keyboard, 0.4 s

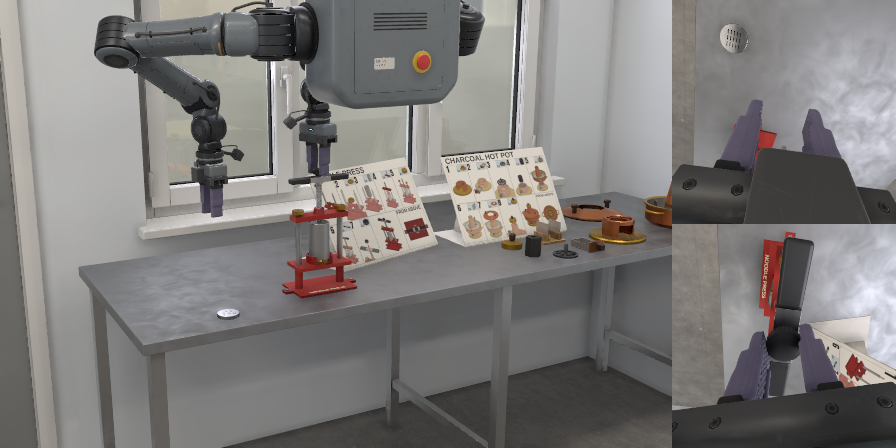R -47 441 2266, 0 100 0, -73 0 69, 31. L -315 523 2148, 0 100 0, -56 0 83, 42. Base. Camera 1529, 0 25 97, 100 0 0

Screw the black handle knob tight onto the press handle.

R> w1 e51 j1 x11
